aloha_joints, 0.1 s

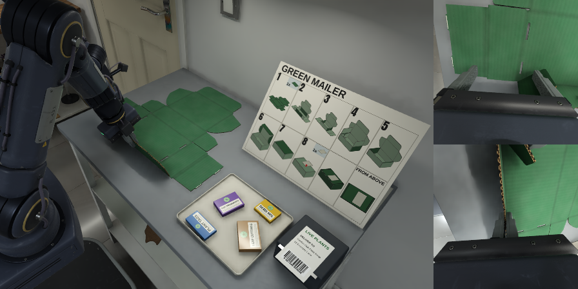R joints -28 36 1 119 -56 32 -14, 413 -44 54, 28 0 -96, 96 2 28, 2. L joints -9 37 5 109 -42 39 47, 457 128 44, 13 1 -99, 3 -100 -1, 110. Torso joints 472. Base. Camera 89 -736 711, 52 52 -68, 71 -70 1
[-0.157, 0.637, 0.094, 1.906, -0.727, 0.687, 0.825, 1.00, -0.496, 0.632, 0.020, 2.079, -0.978, 0.551, -0.247, 0.02, 0.472, 0.000, 0.000, 0.000]

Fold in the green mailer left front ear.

[-0.212, 0.651, 0.092, 1.937, -0.729, 0.680, 0.896, 1.00, -0.487, 0.637, 0.022, 2.080, -0.977, 0.544, -0.257, 0.00, 0.472, 0.000, 0.000, 0.000]
